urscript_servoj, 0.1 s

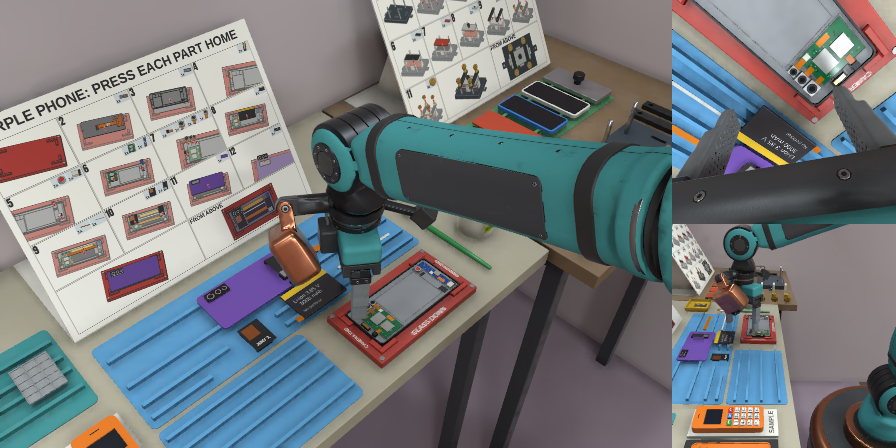R joints 26 -7 119 0 68 -60, 507 -217 36, 0 0 -100, -56 83 0, 84. Camera 264 336 702, 32 -66 -68, -90 -44 0
servoj([0.4535, -0.1278, 2.0856, 0.0033, 1.1825, -1.0515])
rq_move(61)

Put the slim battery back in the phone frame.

servoj([0.4390, -0.1120, 2.0689, 0.0036, 1.1839, -0.8364])
